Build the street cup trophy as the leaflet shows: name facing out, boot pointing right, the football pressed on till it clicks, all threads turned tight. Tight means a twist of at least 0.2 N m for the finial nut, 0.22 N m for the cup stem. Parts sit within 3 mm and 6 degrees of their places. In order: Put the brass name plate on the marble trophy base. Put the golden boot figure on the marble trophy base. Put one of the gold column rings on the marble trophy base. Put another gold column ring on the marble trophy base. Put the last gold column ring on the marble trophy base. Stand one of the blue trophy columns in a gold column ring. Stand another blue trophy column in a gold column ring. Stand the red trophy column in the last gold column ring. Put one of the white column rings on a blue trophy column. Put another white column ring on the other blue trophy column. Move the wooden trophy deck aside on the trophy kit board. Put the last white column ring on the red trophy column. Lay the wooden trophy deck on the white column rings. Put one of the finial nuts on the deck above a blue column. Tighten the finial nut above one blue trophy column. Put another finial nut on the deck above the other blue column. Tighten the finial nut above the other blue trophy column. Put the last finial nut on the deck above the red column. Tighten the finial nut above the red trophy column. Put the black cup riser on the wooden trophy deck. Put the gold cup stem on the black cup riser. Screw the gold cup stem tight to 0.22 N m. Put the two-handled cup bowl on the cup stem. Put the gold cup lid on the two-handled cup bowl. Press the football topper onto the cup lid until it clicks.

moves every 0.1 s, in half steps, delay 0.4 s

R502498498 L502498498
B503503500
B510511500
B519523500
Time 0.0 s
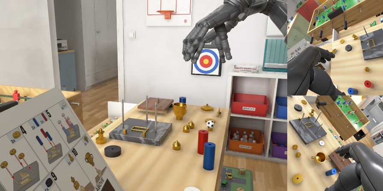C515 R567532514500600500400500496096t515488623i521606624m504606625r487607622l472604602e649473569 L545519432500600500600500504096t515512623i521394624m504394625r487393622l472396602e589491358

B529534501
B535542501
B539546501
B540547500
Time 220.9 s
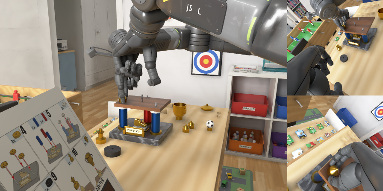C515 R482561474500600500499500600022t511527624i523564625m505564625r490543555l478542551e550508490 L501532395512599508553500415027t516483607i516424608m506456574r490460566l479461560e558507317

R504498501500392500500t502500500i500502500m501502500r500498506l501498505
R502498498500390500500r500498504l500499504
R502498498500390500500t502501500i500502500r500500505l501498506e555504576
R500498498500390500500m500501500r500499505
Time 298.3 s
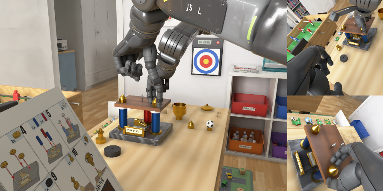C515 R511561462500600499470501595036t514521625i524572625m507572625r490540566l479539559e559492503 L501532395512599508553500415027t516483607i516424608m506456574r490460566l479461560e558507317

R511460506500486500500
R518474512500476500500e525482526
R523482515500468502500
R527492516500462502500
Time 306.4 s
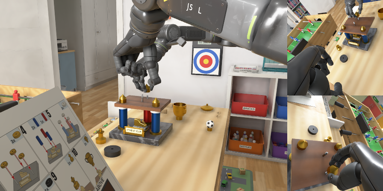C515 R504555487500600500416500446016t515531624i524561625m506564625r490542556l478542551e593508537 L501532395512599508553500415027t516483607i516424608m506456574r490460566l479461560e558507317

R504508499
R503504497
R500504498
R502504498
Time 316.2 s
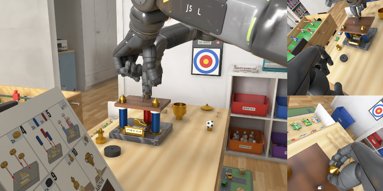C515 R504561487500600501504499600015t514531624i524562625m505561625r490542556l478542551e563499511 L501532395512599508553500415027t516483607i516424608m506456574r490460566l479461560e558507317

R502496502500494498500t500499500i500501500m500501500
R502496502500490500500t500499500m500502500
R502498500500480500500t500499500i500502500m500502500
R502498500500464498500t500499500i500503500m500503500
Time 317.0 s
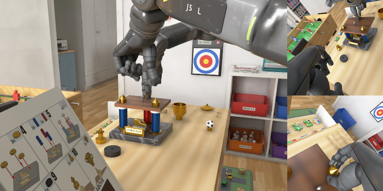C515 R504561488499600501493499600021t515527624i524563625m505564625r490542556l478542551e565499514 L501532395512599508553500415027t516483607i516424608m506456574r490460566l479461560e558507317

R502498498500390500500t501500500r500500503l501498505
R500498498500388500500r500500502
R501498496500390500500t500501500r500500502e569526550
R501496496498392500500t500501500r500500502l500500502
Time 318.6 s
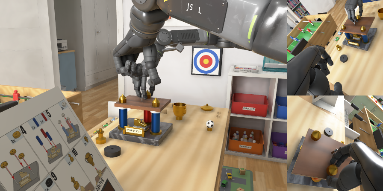C515 R504561487501600501452501412029t515525624i524568625m506569625r490540566l478539560e584509533 L501532395512599508553500415027t516483607i516424608m506456574r490460566l479461560e558507317

R504496499502386500500
R504498499502410498500
R504498499502450498500
hold
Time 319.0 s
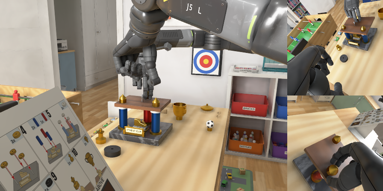C515 R504561487500600500524500403029t515525624i524568625m506569625r490540566l478539560e568510520 L501532395512599508553500415027t516483607i516424608m506456574r490460566l479461560e558507317

hold
hold
R502496498500504500500t500503500i499498500m500497500
R502496498500506500500t500505500i499495500m500495500
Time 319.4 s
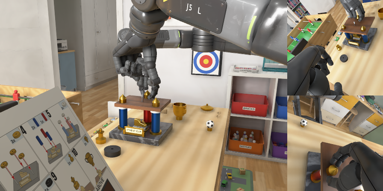C515 R504561487500600500568500426029t515525624i524568625m506569625r490540566l478539560e560511511 L501532395512599508553500415027t516483607i516424608m506456574r490460566l479461560e558507317

R502496498500508502500t500505500
R502496498500508502500t500505500i500495500m500495500
R502496498500510500500t500501500i501500500m501500500
R502496498500516500500t501510497i500496499m500496498r500500499l501500499e507492508
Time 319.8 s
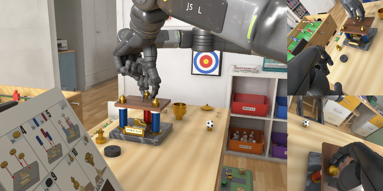C515 R505561487500600501567500426026t515526624i524567625m506567625r490540566l478539560e561511511 L501532395512599508553500415027t516483607i516424608m506456574r490460566l479461560e558507317

R502498498500548500500t502520493i499491497m500492496r500500497l501500497
R502498498500586502500t503527490i498488496m499488495
R504496499500610502500i498488496m499490496r500500497
R504496499500616502500i497487496m499489496r500500497l501500497e589498581
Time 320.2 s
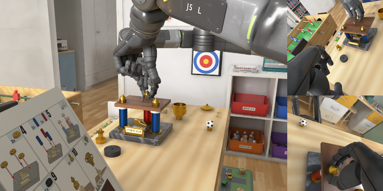C515 R504561487500600500561500421020t515529625i524564625m506564625r490540566l479539560e562510513 L501532395512599508553500415027t516483607i516424608m506456574r490460566l479461560e558507317

R503496497500616500500
R501496496498614502500r500500497
R500496498498606502500t505525490r500501497l500500498e571490542
R500496498500598502500
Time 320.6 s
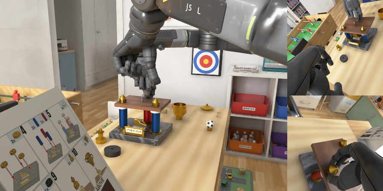C515 R504561488500600501511501401016t514531624i524563625m505562624r490540562l479539557e576510527 L501532396512599508553500415027t516483607i516424608m506456574r490460566l479461560e558507317

R500496498500592502500t504523492i499488496m501491496r500501498l500501498
R500496498500590502500t503517495i499490497m501494498r500501498l500501498
R500496498500588502500t503522493i498488496m500492497
R500496498500588500500t504524491i498487495m499490496r499501499l500501499
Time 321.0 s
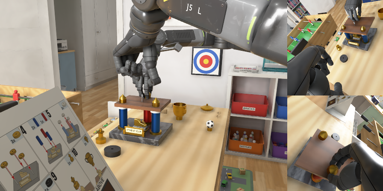C515 R504561488500600500442501419016t515531624i523563625m505561625r490540559l479539554e590508536 L501532395512599508553500415027t516483607i516424608m506456574r490460566l479461560e558507317

R500496498500590500500t504526490i498487495m499490495r499501499
R500496500500596500500r500502499l500501499
R500496500500604500500e449476470
R500496500500612500500
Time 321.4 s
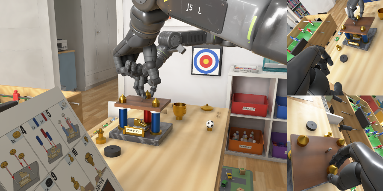C515 R504561487500600500404500472016t515531624i524563625m506561625r490541557l479541552e594507537 L501532395512599508553500415027t516483607i516424608m506456574r490460566l479461560e558507317

R500496500502616500500
R500496500502618500500e414474434
R500496500502618500500
R502496502502618500500
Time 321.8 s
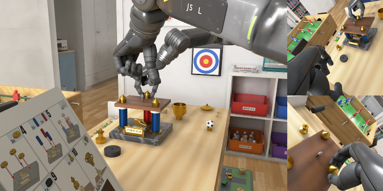C515 R505561487500600500404500528016t515531624i524562625m506561624r490543556l478541551e586503533 L501532395512599508553500415027t516483607i516424608m506456574r490460566l479461560e558507317

R502496502500616498500e428494425
R502496500500602498500e444484430
R502494500500562498500
hold
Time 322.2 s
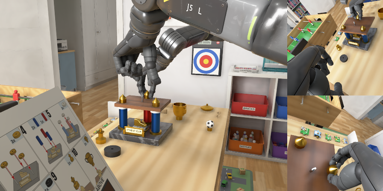C515 R504561487499600500451500587016t514530624i524562625m505561624r490543556l478541551e570500520 L501532395512599508553500415027t516483607i516424608m506456574r490460566l479461560e558507317

Rt506526490i497487495m500490496r499500500
hold
Rt505523492i498489496m500492497
Rt502510498i500495499m500497499
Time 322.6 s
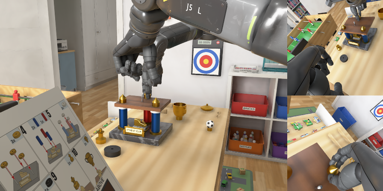C515 R504561487499600500504500600016t514531624i524562625m505561624r490543556l478541551e563498511 L501532395512599508553500415027t516483607i516424608m506456574r490460566l479461560e558507317

R502496502500496498500t499500500i501500500m500501500r501500500
R502496502500494500500t499499500i500501500m500501500
R502496500500492500500t500499500i500502500m500502500
R504498501500482498500t500499499i500503500m500503500
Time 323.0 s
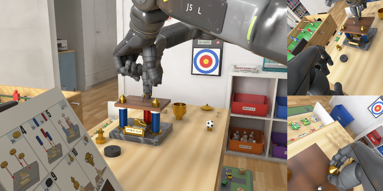C515 R504561487499600500504500600016t514530624i523563625m506561625r490543556l478541551e563498511 L501532395512599508553500415027t516483607i516424608m506456574r490460566l479461560e558507317

R504498501500468498500t500497499i500504500m500505500e512494513
R502498500500440498500m500503500
R500496498500412500500i500501500
R502498498500394500500i500501500m500501500r500499502l500499502e565504566
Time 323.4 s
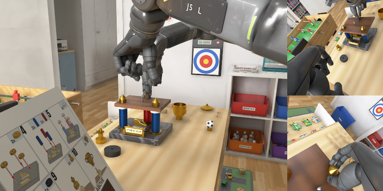C515 R504561488499600500497500600022t514527625i524565625m505563625r491543556l478542551e564498512 L501532395512599508553500415027t516483607i516424608m506456574r490460566l479461560e558507317

R502498498500390500500t501500500r499499504l500499503
R502498498500388500500i500501500m501502500r500497505l501498506
R502498498500388500500r500499506l500500504e577528560
R502498498500392500500r500500504l500500502
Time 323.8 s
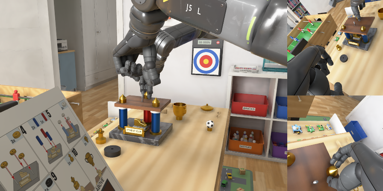C515 R504561488500600501456500590027t514524624i524567625m506567625r491543556l478541551e573498521 L501532395512599508553500415027t516483607i516424608m506456574r490460566l479461560e558507317

R502498498500396500500r500500504l500500502
R500498498498402500500
R500496498498408500500e527514516
R500496498498412500500r500500501l500500502
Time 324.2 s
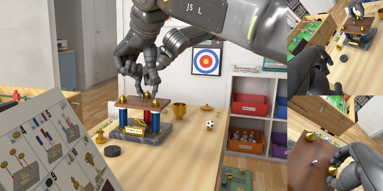C515 R504561488500600501407500537029t514524624i524568625m506568625r491540562l478540556e587502533 L501532395512599508553500415027t516483607i516424608m506456574r490460566l479461560e558507317

R502496498500414502500
R502498498500414502500
R500498498500410500500l501499501e472534490
R501498496500402500500
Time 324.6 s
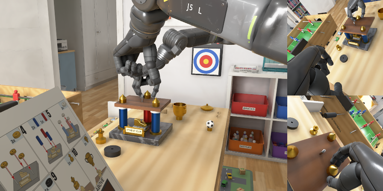C515 R504561487500600501406501466029t514524624i524568625m506569625r491540565l478540558e593505537 L501532395512599508553500415027t516483607i516424608m506456574r490460566l479461560e558507317

R503498497500396500500
R503492497500390500500i500501500
R505496497500388500500e415504440
R505498497500386500500
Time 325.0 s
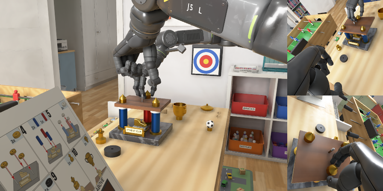C515 R504561488500600501441501419029t515524624i524568625m506569625r491540566l479539560e588511535 L501532395512599508553500415027t516483607i516424608m506456574r490460566l479461560e558508317

R503498497500388500500e410496417
R502498498502388500500
R502498498502402500500e430492417
R504498499502440498500
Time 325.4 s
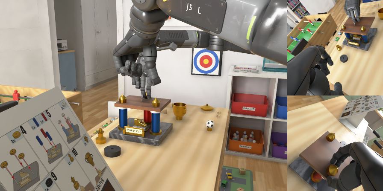C515 R505561487500600500511500401029t515524624i524569625m506569625r491540566l479539560e574512525 L501532395512599508553500415027t516483607i516424608m506456574r490460566l479461560e558507317

hold
hold
hold
hold
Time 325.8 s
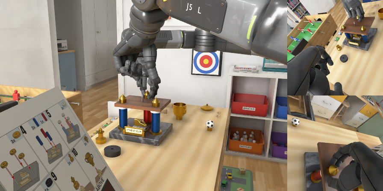C515 R505561487500600499564500423029t515524624i524569625m506569625r491540566l479539560e561511511 L501532395512599508553500415027t516483607i516424608m506456574r490460566l479461560e558507317

hold
R500498498502504502500t500503500i500497500m500496500
R500498498502506502500t500509500i500496500
R500496498500508502500m500496500
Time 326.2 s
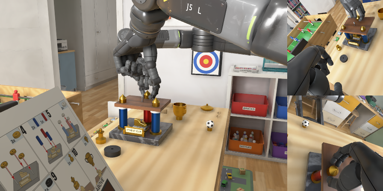C515 R505561487500600500568500426029t515524624i524569625m506569625r491540566l479539560e561511511 L501532395512599508553500415027t516483607i516424608m506456574r490460566l479461560e558507317

R502496498500508500500t500503500i500496500m500496500
R503498497500510500500t501497500i500496500m500496500
R503498497500516500500i500496500m500499500
R502498498500548500500t501506499i500499500m500499500
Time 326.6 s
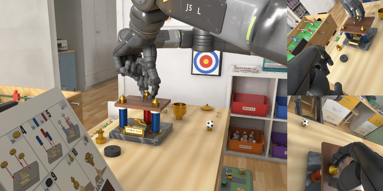C515 R504561487499600501565501424021t514529624i524566625m506565625r491540566l479539560e561511512 L501532395512599508553500415027t516483607i516424608m506456574r490460566l479461560e558507317

R502498498500586500500t502517496i499495498m499495498r499500498l500500498e556496563
R502496500500610502500t502525492i498491497m499491496r500500497
R502496498500614502500t504527490i498488495m499488494l501500497
R503496497498616502500t504525491r500500497
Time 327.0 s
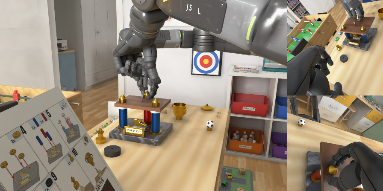C515 R504561487499600501553501415021t515527624i524563625m507563625r491540566l479539560e564511515 L501532395512599508553500415027t516483607i516424608m506456574r490460566l479461560e558507317

R503496497498614502500t505525491i498487495m500488495r500500497l501501497e584492557
R503494497498608502500
R503494497500598502500r500500497l500500498
R501496496500592502500l500500498
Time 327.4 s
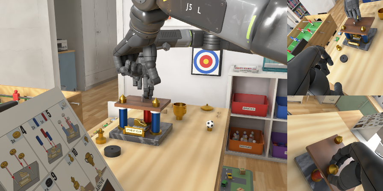C515 R504561488500600502492502400016t514531624i524563625m506562624r491540563l479539557e580511530 L501532396512599508553500415027t516483607i516424608m506456574r490460566l479461560e558507317

R501496496500590502500r500501497l500500498
R501494496500590502500
R501496496500590502500l500501498
R501496496500592502500
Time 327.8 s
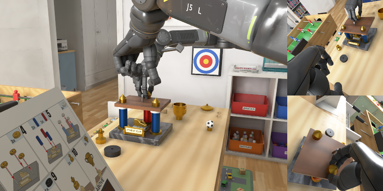C515 R504561488500600501430501429016t514530624i524562625m506561625r491540560l479539554e591509537 L501532395512599508553500415027t516483607i516424608m506456574r490460566l479461560e558507317

R501494496500596502500r499501499
R499494496502604502500e447476470
R499494496502612502500r499501499l500501499
R498494498502616502500
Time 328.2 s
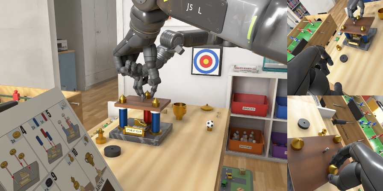C515 R504561488500600500402501481016t514530624i524562625m506561624r491541557l479540552e593507537 L501532395512599508553500415027t516483607i516424608m506456574r490460566l479461560e558507317

R498494498502618502500e413476432
R498494498502616500500
R498494500502616500500t506526490i498488496r500501499
R498496500502616500500e429482421
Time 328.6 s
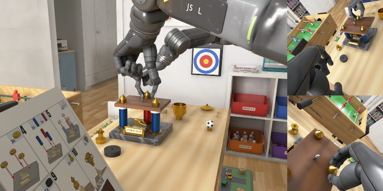C515 R505561488500600499418500557016t514530624i524562624m506561624r490542556l478541551e581504530 L501532395512599508553500415027t516483607i516424608m506456574r490460566l479461560e558507317

R500494498502598500500e446472429
R500494500502558500500
hold
R500494502
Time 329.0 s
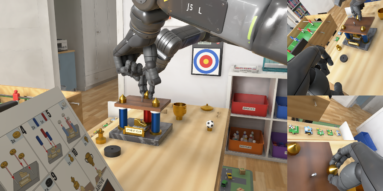C515 R505561487500600499470501595016t513530624i524562624m506561624r490542556l478541551e567501517 L501532395512599508553500415027t516483607i516424608m506456574r490460566l479461560e558507317

hold
R498494502502500500500t505521493i498490497m499491496
R498494502502498500500t502508498i499496499m500496499
R498494502502496500500t500499500i500501500m500501500
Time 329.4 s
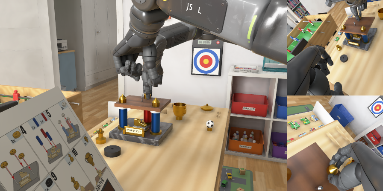C515 R505561487500600500505500600016t514531624i524562625m506561625r490543556l478541551e563498511 L501532395512599508553500415027t516483607i516424608m506456574r490460566l479461560e558507317

R500494502502492500500t500499500
R500496500500490500500t500499500i500502500m500502500
R500496500500480500500t501499500i500503500m500502500
R500498500500466500500t501497500i500504500m500504500
R502498500500438500500i500502500e531492536
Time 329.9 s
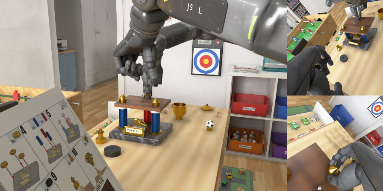C515 R505561487500600500503500600020t514528624i524563625m506562625r490543556l478541551e563498511 L501532395512599508553500415027t516483607i516424608m506456574r490460566l479461560e558507317

R502498498500410500500t500498499
R502496498500392500500t500499500i500501500m500502500r500499504l500499503
R502496498500388500500m500502500e575512570
R502496498500388500500t501500500r500498507l501498506
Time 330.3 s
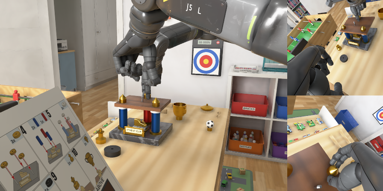C515 R504561488500600500480500598026t514525624i524567625m506566625r490543556l478541551e566498515 L501532395512599508553500415027t516483607i516424608m506456574r490460566l479461560e558507317

R502498498500390500500i500501500r500499504l500499503
R500498498500392502500r500500502e571526548
R500498498500392502500r500500502l500500502
R500496498500398502500
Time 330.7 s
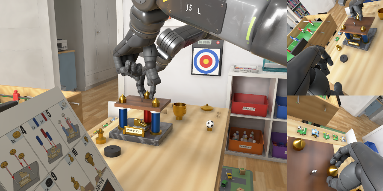C515 R504561488500600500425500566029t514524624i524568625m506568625r490542559l478540553e580499528 L501532395512599508553500415027t516483607i516424608m506456574r490460566l479461560e558507317

R502496498500406500500r500500502
R500496498500414500500r500500502l501500502
R500498498500414500500
R500498498500414500500
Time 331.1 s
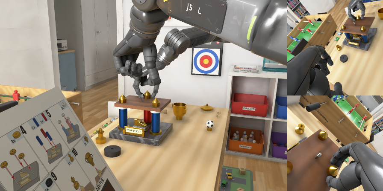C515 R504561487500600501400500492029t515524624i524569625m506569625r490541563l478539557e592504536 L501532395512599508553500415027t516483607i516424608m506456574r490460566l479461560e558507317

R502498498500408500500r500499501e466530486
R502496498500400500500
R503498497500394500500
R503496497500390500500
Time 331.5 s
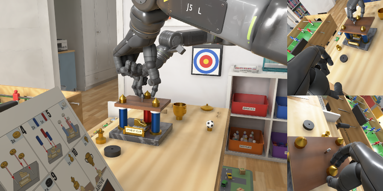C515 R504561487500600501416500445029t515524624i524569625m506569625r490541565l479539559e592507537 L501532395512599508553500415027t516483607i516424608m506456574r490460566l479461560e558507317

R503496497500388500500
R503496497500386500500e410500425
R503498497500388500500
R504498499502388500500e414486407
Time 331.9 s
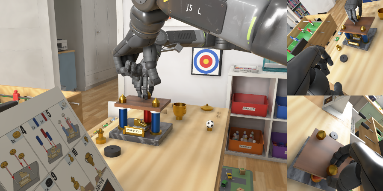C515 R504561487500600501477501403029t515524624i524569625m506569625r490540566l479539559e581512531 L501532395512599508553500415027t516483607i516424608m506456574r490460566l479461560e558507317

R504498499502410500500
R502494498504450501500
hold
hold
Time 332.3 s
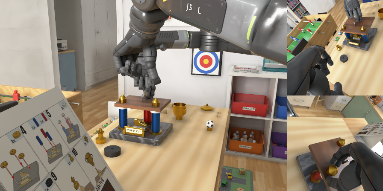C515 R504561487499600499549499413029t515524624i524569625m506569625r490540566l479539559e565512516 L501532395512599508553500415027t516483607i516424608m506456574r490460566l479461560e558507317

hold
hold
hold
R502498498500502498500t500504500i500496500m500496500
